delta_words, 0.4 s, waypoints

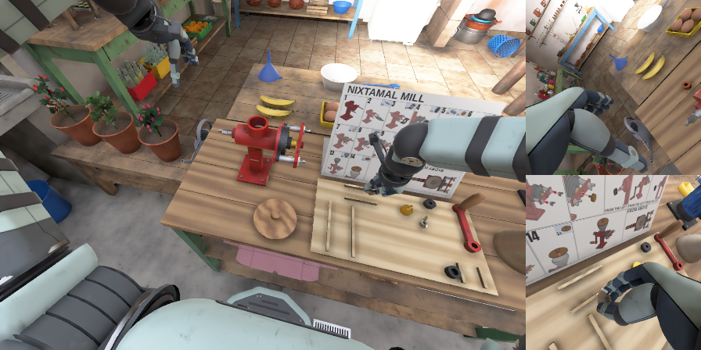R 308 510 309, -36 92 15, 93 35 9, 10, tips 13 28 104, 20 49 105, 5 50 105, -8 36 47. L -184 261 486, 0 100 0, -23 0 -97, 81, tips 13 10 103, 18 -89 104, 3 -89 105, -11 -90 102. Base. Camera 606, 0 82 57, 100 0 0

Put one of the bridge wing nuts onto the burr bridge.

R left 36 up 27 away 52 tipaway 11 ccw 5 tipleft 22 close 10t501510497i499495498m500495497r500500500 L right 0 B500500500
